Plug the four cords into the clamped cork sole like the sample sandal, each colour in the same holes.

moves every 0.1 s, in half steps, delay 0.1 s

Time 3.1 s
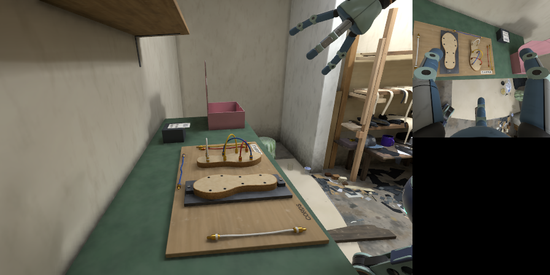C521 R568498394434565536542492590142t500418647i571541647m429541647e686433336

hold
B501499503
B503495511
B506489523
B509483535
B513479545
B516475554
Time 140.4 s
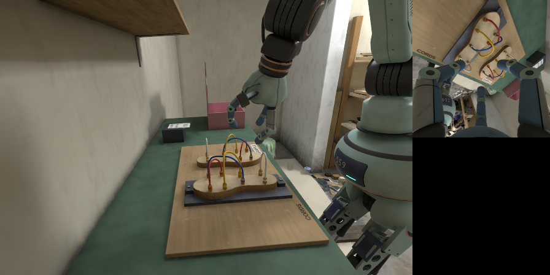C521 R524541372482591538475459587067t500459646i536521647m464521646e599439388

done
